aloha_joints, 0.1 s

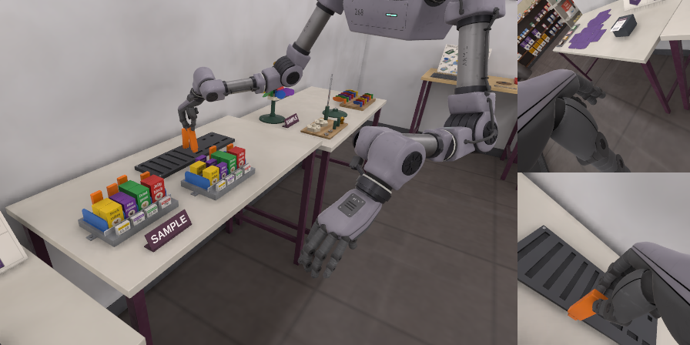R joints 12 19 72 -8 -70 60, 479 -503 164, -10 8 -99, 49 -86 -12, 6, tips 15 36 124, 21 57 125, 5 57 125, -12 42 56, -28 39 52. L joints 0 21 100 19 -62 4, 487 386 220, 0 0 -100, -100 0 0, 96, tips 15 12 123, 26 -105 124, 5 -106 125, -16 -106 122, -40 -102 103. Torso joints 740. Base. Camera 863 748 660, -44 -76 -47, -88 48 4
[-0.002, 0.368, 1.743, 0.329, -1.085, 0.070, 1.00, 0.015, 0.012, 0.123, 0.026, -0.105, 0.124, 0.005, -0.106, 0.125, -0.016, -0.106, 0.122, -0.040, -0.102, 0.103, 0.206, 0.340, 1.248, -0.146, -1.220, 1.041, 0.06, 0.015, 0.036, 0.124, 0.021, 0.057, 0.125, 0.005, 0.057, 0.125, -0.012, 0.042, 0.056, -0.028, 0.039, 0.052, 0.740, 0.000, 0.000, 0.000]

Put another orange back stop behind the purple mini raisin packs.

[-0.002, 0.369, 1.742, 0.331, -1.085, 0.070, 1.00, 0.015, 0.012, 0.123, 0.026, -0.105, 0.124, 0.005, -0.106, 0.125, -0.016, -0.106, 0.122, -0.040, -0.102, 0.103, 0.299, 0.219, 1.165, -0.233, -1.273, 1.029, 0.00, 0.019, 0.069, 0.108, 0.020, 0.040, 0.117, 0.005, 0.040, 0.116, -0.012, 0.042, 0.056, -0.027, 0.039, 0.052, 0.740, 0.000, 0.000, 0.000]
